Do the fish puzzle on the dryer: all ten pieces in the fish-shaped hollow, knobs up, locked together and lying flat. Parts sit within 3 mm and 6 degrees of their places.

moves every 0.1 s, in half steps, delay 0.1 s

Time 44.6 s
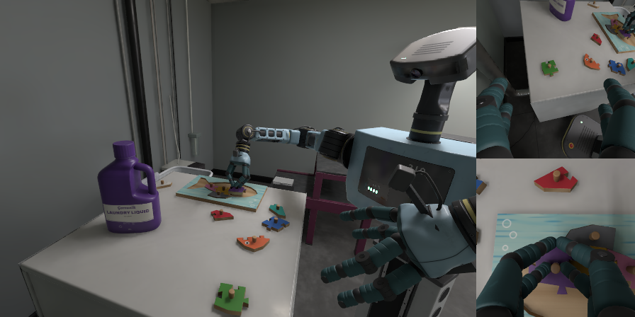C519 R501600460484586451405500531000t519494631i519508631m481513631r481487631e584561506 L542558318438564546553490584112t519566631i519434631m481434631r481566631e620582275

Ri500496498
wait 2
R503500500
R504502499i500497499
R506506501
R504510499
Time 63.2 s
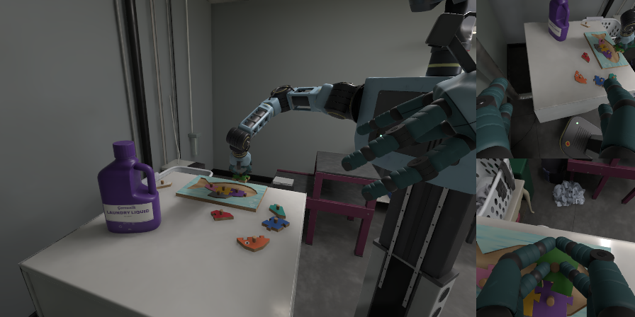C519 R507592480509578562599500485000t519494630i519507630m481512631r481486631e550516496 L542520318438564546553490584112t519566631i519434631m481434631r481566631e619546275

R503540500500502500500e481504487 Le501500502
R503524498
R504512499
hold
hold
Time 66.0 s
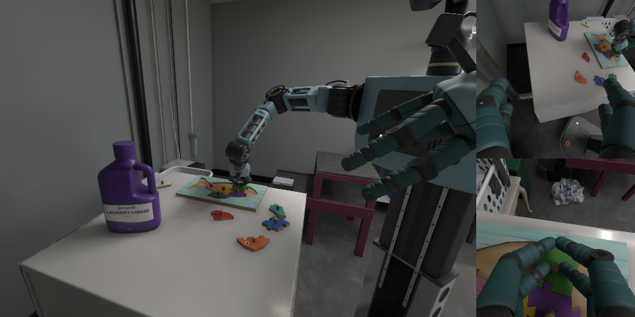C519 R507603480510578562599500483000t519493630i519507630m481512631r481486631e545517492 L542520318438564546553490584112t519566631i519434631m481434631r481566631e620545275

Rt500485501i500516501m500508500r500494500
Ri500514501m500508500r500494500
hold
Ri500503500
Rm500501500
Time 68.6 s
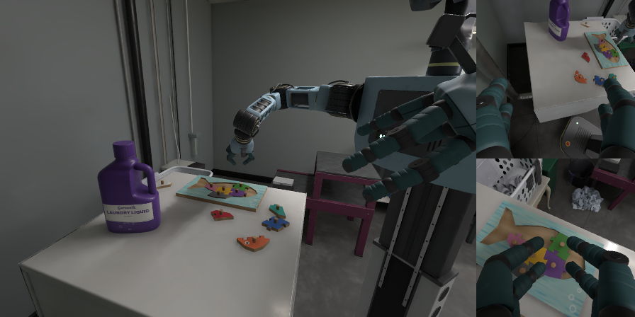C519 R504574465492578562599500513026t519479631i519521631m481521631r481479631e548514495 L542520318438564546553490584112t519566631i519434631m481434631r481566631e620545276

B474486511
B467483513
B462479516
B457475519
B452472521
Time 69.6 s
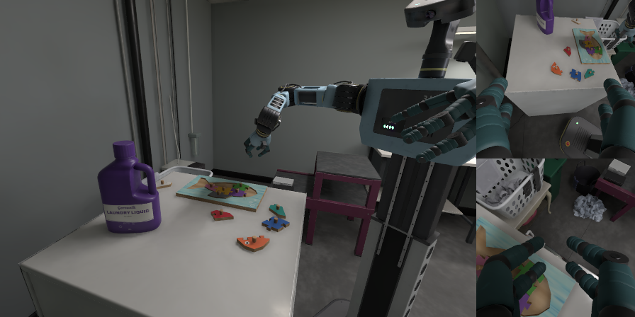C519 R522573492484578560597500526026t519479631i519521631m481521631r481479631e561514525 L580520352433564538541490591112t519566631i519434631m481434631r481566631e660545316

B435463528
B434462528
R501500502 B434462528
B435462528
B437463527
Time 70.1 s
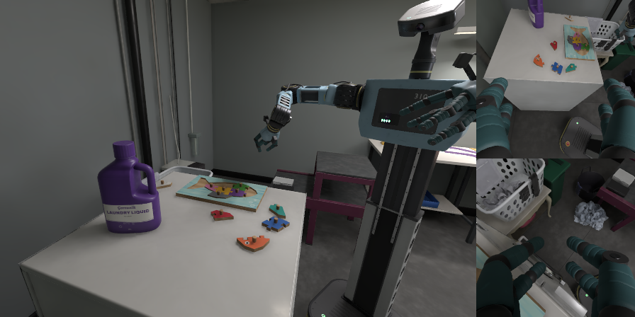C519 R534573514478578558593500536026t519479631i519521631m481521631r481479631e569514550 L606520380429564531532490594112t519566631i519434631m481434631r481566631e688545353

B439465526
B442467525
B445469524
B450471522
B454474519
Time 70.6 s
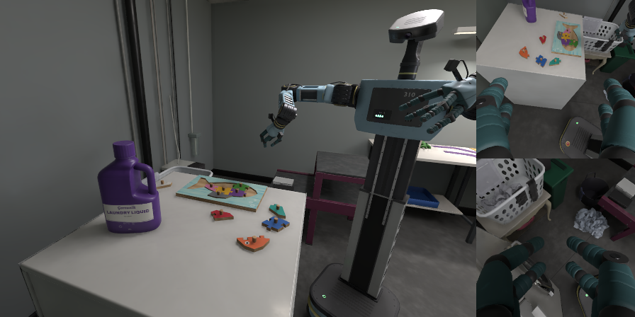C519 R542574535473578556590500544026t519479631i519521631m481521631r481479631e574514574 L625520408427564524523490597112t519566631i519434631m481434631r481566631e710545389

B459477517
B464480515
B471483513
B477487510
B483491507
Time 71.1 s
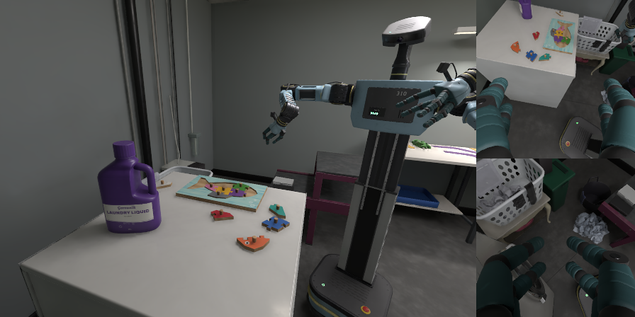C519 R546573548470578554587500549026t519479631i519521631m481521631r481479631e575514590 L636520426426564520518490598112t519566631i519434631m481434631r481566631e723545413

B490495504
B496497502
B502494504
B505486510
B509475517
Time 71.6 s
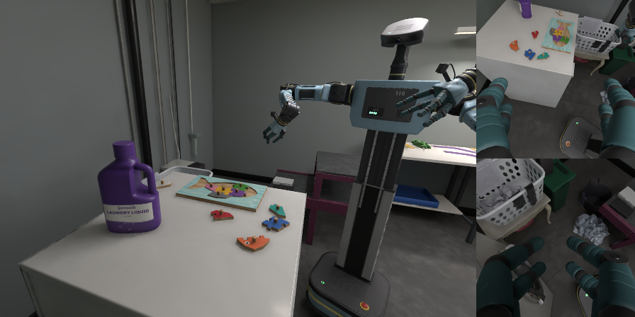C519 R546573549468578554586500550026t519479631i519521631m481521631r481479631e575514594 L639520429425564519516490598112t519566631i519434631m481434631r481566631e726545419

B512466523
B515458529
B518452534
B520446538
B522442540
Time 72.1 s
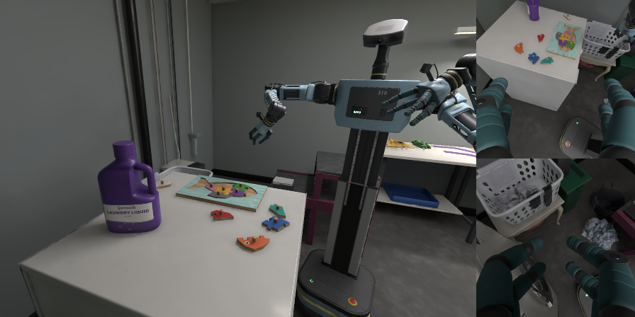C519 R524573543464578550581500559026t519479631i519521631m481521631r481479631e552514590 L628520432424564511506490599112t519566631i519434631m481434631r481566631e717545430

B523439542
B524438544
B524438544
B523440542
B521443540
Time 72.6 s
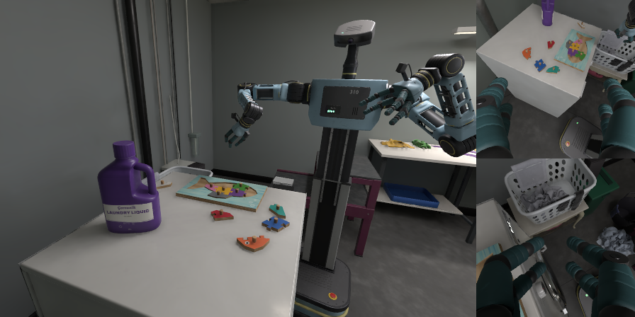C519 R492574527456578544571500570026t519479631i519521631m481521631r481479631e513514579 L611520434423564499491490599112t519566631i519434631m481434631r481566631e701545445

B519448537
B517453533
B515460528
B512468522
B508477516
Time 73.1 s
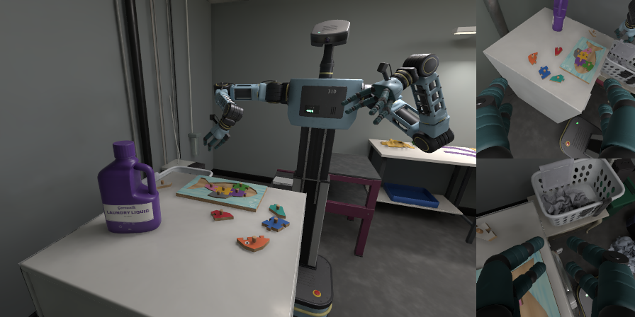C519 R468574512451578539562500578026t519479631i519521631m481521631r481479631e482514565 L599520434424564490479490597112t519566631i519434631m481434631r481566631e686546457

B504487509
hold
hold
hold
hold
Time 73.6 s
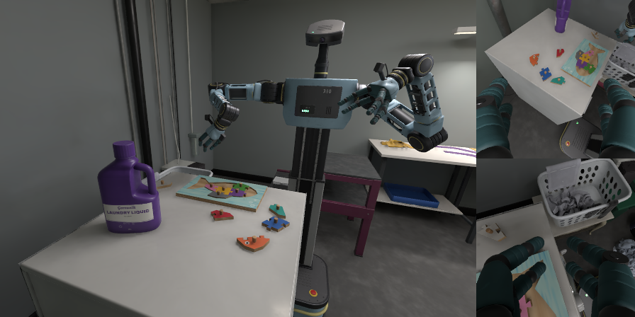C519 R465573509450578538560500580026t519479631i519521631m481521631r481479631e475514561 L597520434424564488477490597112t519566631i519434631m481434631r481566631e682546459

hold
R505504479500490500500
R516504457500480500500
R531506429500468500500
R542506410500460500500
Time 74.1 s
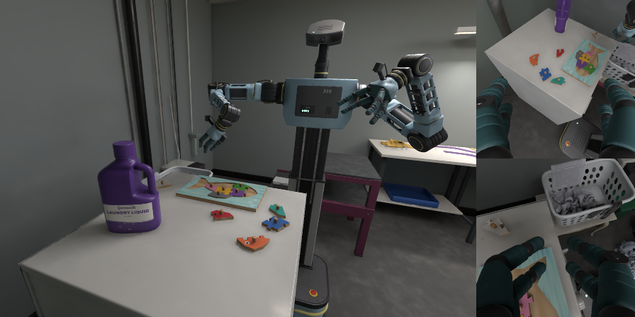C519 R466574505448578535555500583026t519479631i519521631m481521631r481479631e474514559 L596520434424564488477490597112t519566631i519434631m481434631r481566631e681545459

R545508397500454500500
R544510393498450501500
R544512393498450501500
R544512393498450501500
R544510393498450501500e517494417
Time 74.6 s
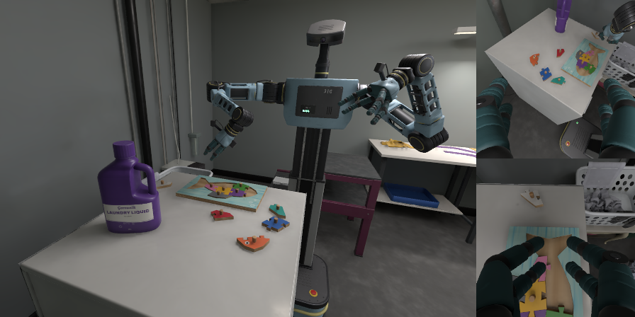C519 R474576484439578517527500596026t519479631i519521631m481521631r481479631e474513542 L597520433424564488477490597112t519566631i519434631m481434631r481566631e681545459

R546510392498450501500e518492419
R546510392498450501500
R546510392498450501500
R545510390497448500500
R545510390497448500500
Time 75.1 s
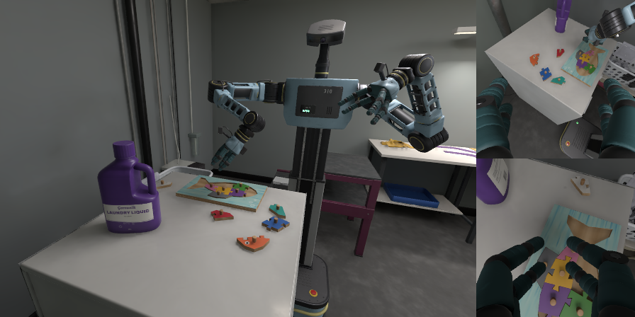C519 R483579461436577496493499600026t519479631i519521631m481521631r481479631e478512526 L597520433424564488477490597112t519566631i519434631m481434631r481566631e681545459

R545510390497448500500
R544510393498450501500
R544510393498450501500
R544510393498450501500
R546510392497448500500
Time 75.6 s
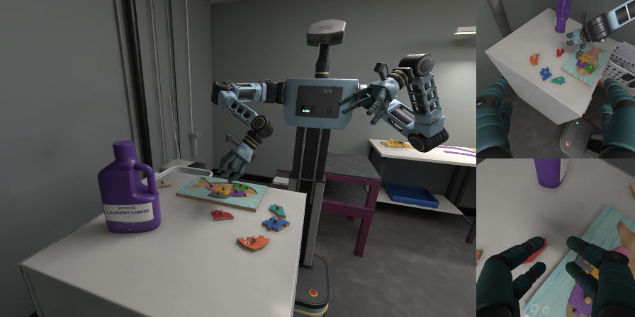C519 R492581439441577475460499591026t519479631i519521631m481521631r481479631e483513514 L597520433424564488477490597112t519566631i519434631m481434631r481566631e681545459

R546510392497448500500e536502450
R544510393497448500500
R544510393497450500500
R544512393497450500500
R544514393497450500500
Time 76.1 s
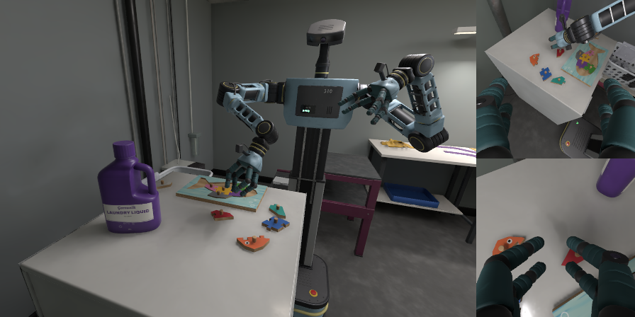C519 R501584416454577456431500572026t519479631i519521631m481521631r481479631e491513504 L597520433424564488477490597112t519566631i519434631m481434631r481566631e682545459

R544514393497450500500
R543518394497450500500
R542528397496450501500
R538542405496454501500
R528556432496466501500
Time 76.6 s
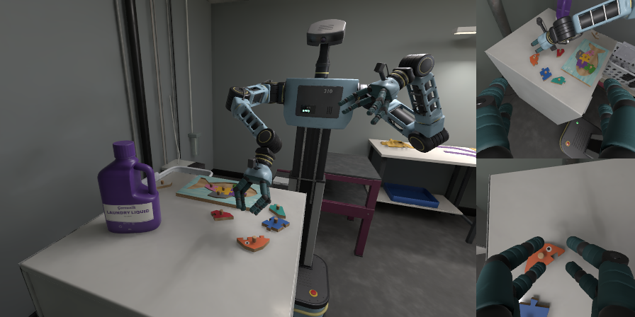C519 R511588394471577443411500545026t519479631i519521631m481521631r481479631e501518494 L597520433424564488477490597112t519566631i519434631m481434631r481566631e682545459

R515564462
R505550487497490500500
hold
hold
hold
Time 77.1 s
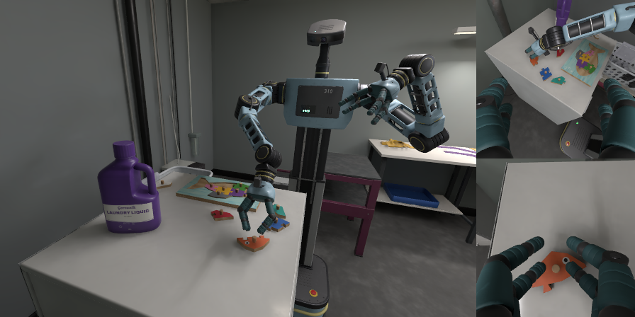C519 R514598387479576439406500534026t519479631i519521631m481521631r481479631e511526490 L597520433424564488477490597112t519566631i519434631m481434631r481566631e682545459

hold
hold
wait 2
R497498507
hold
hold
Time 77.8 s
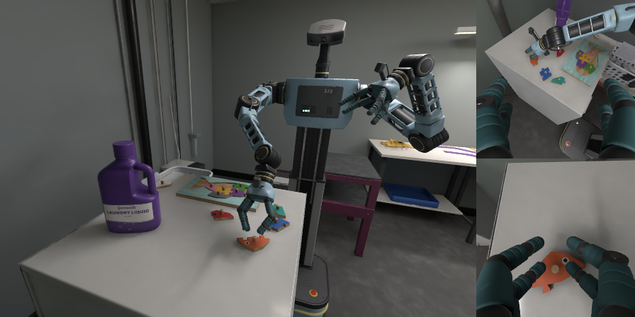C519 R514598387479576439406500534026t519479631i519521631m481521631r481479631e511526490 L597520433424564488477490597112t519566631i519434631m481434631r481566631e682545459

hold
hold
R502512503
R503526505
R503536505500500503500
R503534505t500506500i500495500m500495500r500504500
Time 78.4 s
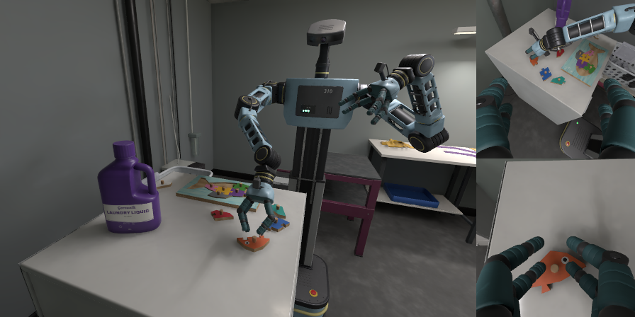C519 R514600387479576439406500534026t519479631i519521631m481521631r481479631e511527490 L597520433424564488477490597112t519566631i519434631m481434631r481566631e682545459

R502526503
R501518504t500506500i500494500m500495500r500504500
R499510506t500506500i500494500m500495500r500504500
Rt500506500i500495500m500495500r500504500
Rt500506500i500494500m500495500r500504500
